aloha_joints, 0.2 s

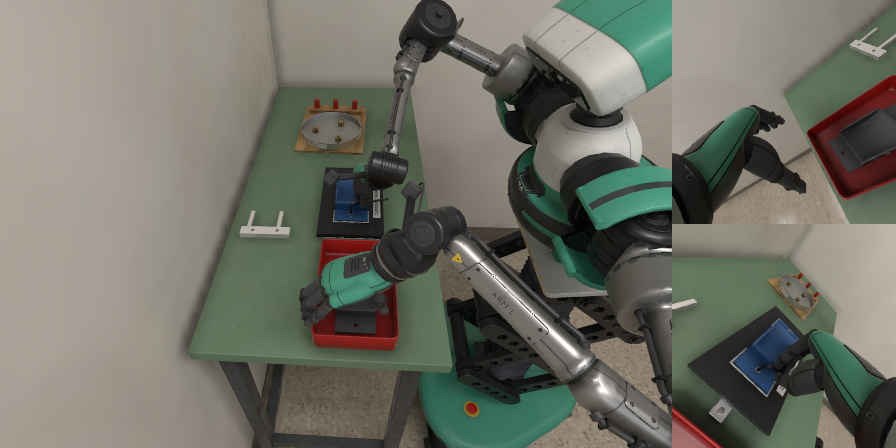R joints 127 11 -120 104 98 -102 158, 444 -80 72, 1 -9 -100, 23 -97 9, 0, tips 15 38 124, 23 53 126, 6 54 125, -10 43 56, -22 42 51. L joints 97 83 -70 129 74 -77 46, 464 279 169, 0 1 -100, -100 1 0, 96, tips 15 10 124, 21 -102 125, 4 -104 125, -12 -104 121, -28 -102 104. Torso joints 211. Base. Camera 448 622 695, 6 -70 -71, -100 -7 -2
[1.688, 1.447, -1.228, 2.251, 1.285, -1.351, 0.808, 1.00, 0.015, 0.010, 0.124, 0.021, -0.102, 0.125, 0.004, -0.104, 0.125, -0.012, -0.104, 0.121, -0.028, -0.102, 0.104, 2.217, 0.194, -2.090, 1.812, 1.707, -1.776, 2.761, 0.00, 0.015, 0.038, 0.124, 0.023, 0.053, 0.126, 0.006, 0.054, 0.125, -0.010, 0.043, 0.056, -0.022, 0.042, 0.051, 0.211, 0.000, 0.000, 0.000]

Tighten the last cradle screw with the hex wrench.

[1.688, 1.447, -1.228, 2.251, 1.285, -1.351, 0.808, 1.00, 0.015, 0.011, 0.124, 0.021, -0.103, 0.126, 0.004, -0.103, 0.126, -0.012, -0.104, 0.121, -0.028, -0.103, 0.103, 2.219, 0.196, -2.087, 1.812, 1.709, -1.779, 2.757, 0.00, 0.017, 0.054, 0.118, 0.021, 0.045, 0.123, 0.006, 0.046, 0.121, -0.010, 0.043, 0.056, -0.022, 0.042, 0.052, 0.211, 0.000, 0.000, 0.000]
